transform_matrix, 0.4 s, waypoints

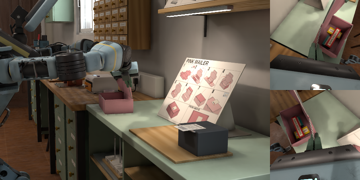R 619 -153 144, 34 59 -73, 92 -36 14, 2. L 628 123 145, 34 -60 -72, -93 -35 -14, 2. Base. Camera 186 -1707 362, 28 95 -15, 96 -28 0
right matrix: 0.173 0.923 0.342 0.619 0.722 -0.356 0.594 -0.153 0.670 0.144 -0.728 0.144; gripper: 0.002
left matrix: 0.170 -0.926 0.337 0.628 -0.717 -0.350 -0.602 0.123 0.676 -0.139 -0.724 0.145; gripper: 0.002
base: 0.000 0.000 0.000

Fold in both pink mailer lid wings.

right matrix: 0.426 0.726 0.540 0.603 0.584 -0.677 0.448 -0.143 0.691 0.125 -0.712 0.141; gripper: 0.000
left matrix: 0.430 -0.729 0.533 0.611 -0.581 -0.675 -0.454 0.113 0.690 -0.114 -0.714 0.141; gripper: 0.000
